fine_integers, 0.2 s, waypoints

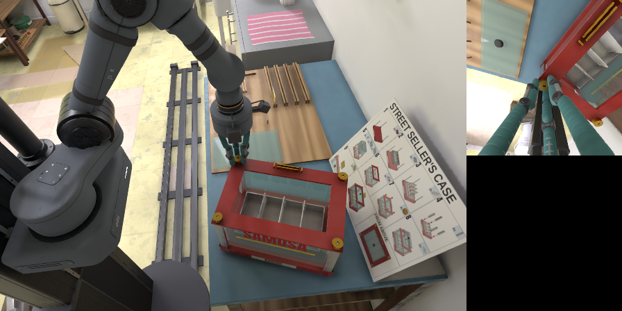R 430 195 201, -1 1 -100, 87 -50 -1, 22. Base. Camera 441 -345 875, -3 63 -77, 99 -8 -10
42954,19460,20109,-27134,-15669,59,2239,0,0,0

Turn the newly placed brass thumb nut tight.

42978,19600,20009,-30348,-8134,146,0,1,-3,-1
